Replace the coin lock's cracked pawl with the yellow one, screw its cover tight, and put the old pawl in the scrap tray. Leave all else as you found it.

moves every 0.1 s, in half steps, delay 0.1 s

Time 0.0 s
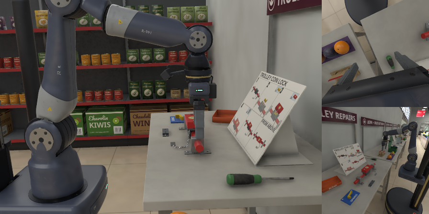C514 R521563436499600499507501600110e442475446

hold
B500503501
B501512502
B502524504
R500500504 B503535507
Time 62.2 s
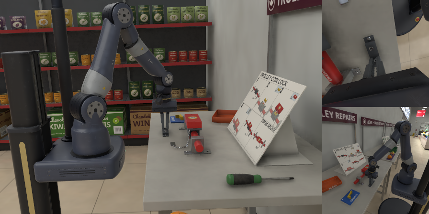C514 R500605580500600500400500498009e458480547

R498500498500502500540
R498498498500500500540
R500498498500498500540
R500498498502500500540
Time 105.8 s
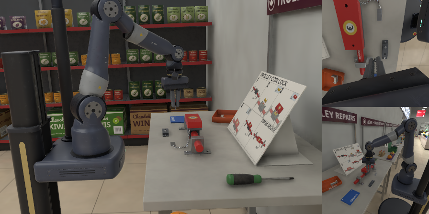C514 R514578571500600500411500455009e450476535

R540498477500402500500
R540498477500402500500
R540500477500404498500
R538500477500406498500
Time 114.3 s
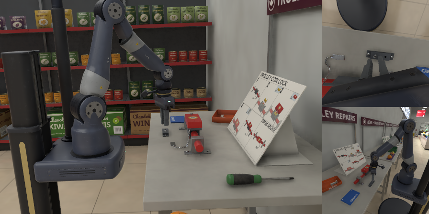C514 R500601570500600500458500591019e454477540

R500506498500500500500
hold
hold
hold
R500506498
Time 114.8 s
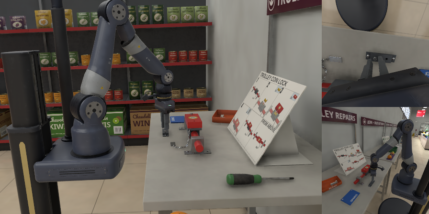C514 R500602570500600500458500591019e455478540

R500512498
R500514498
R500512498
hold
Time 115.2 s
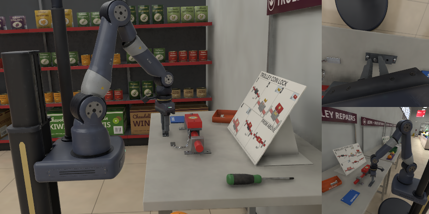C514 R500605570500600500458500591019e457479542

hold
hold
R498500498500500500481
hold
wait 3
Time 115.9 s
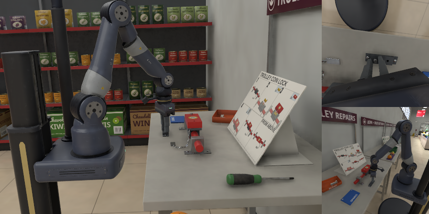C514 R500605570500600500458500591019e457479542

hold
hold
hold
hold
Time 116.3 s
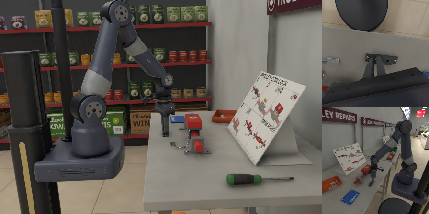C514 R500605570500600500458500591009e457479542

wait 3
R500478498
R500452498
R498424498
R502408496500498500500
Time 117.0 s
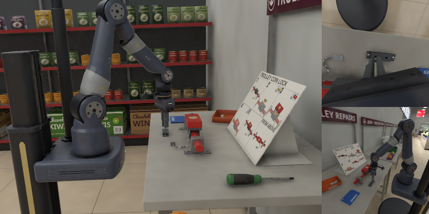C514 R500593570500600500458500591009e450476538

R514402482500484500500
R531414463500466500500
R553450443500444500500
R568480426498428500500
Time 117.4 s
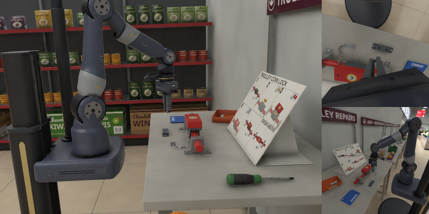C514 R507578563500600501437500578009e443473530

R576498418498422500500
R576500416498420498500
R574500416498420498500
R568502424498428498500
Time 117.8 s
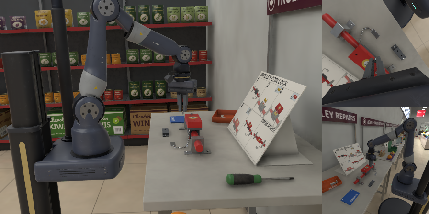C514 R523578545500600500404500528009e452475528

R547512449500452498500
R523518471500474498500
R508512490498490498500
hold
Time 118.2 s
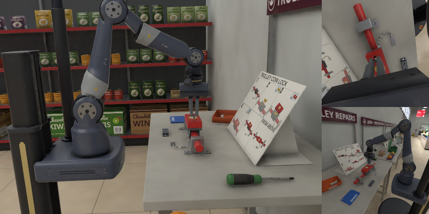C514 R529580538500600500400500504009e457477527

R498500500500500500500
R498500500
hold
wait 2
R498502498
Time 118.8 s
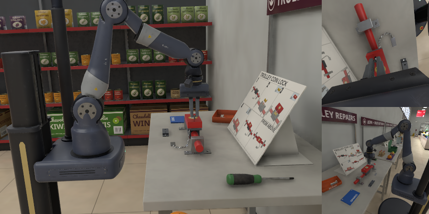C514 R529581538500600500400500504009e458477527

R498506498
R498510498
R498510498
R500510498
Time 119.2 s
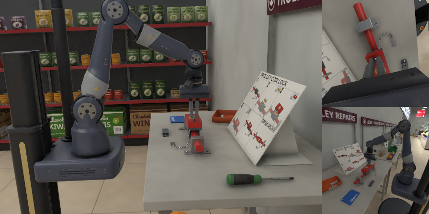C514 R529583538500600500400500504009e458477527

R500510498
R500510498
R500510500
R500500500
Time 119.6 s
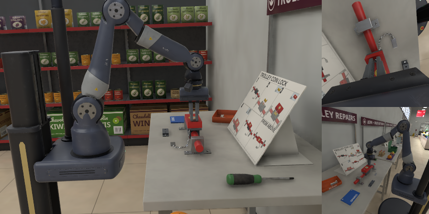C514 R529584537500600500400500504009e460478527

hold
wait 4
R500500500500532500500
R500500500500568500500
R500500500502594500500
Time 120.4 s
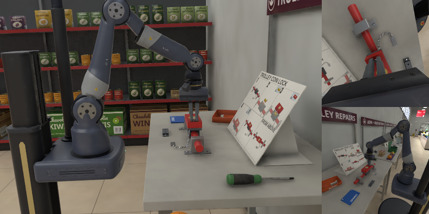C514 R529584537500600500404500529009e459478527

R500500500502610500500
R500500502500616500500
R500500502500620500500
R500500502502620500500
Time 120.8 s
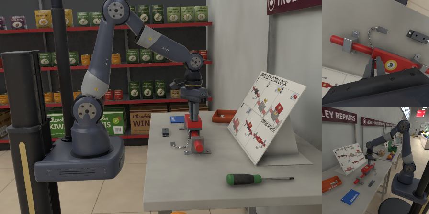C514 R529584537500600499470501595009e459478527

R500500502502618500500
R500500502502618500500
R500500502502620500500
R500500502502618500500
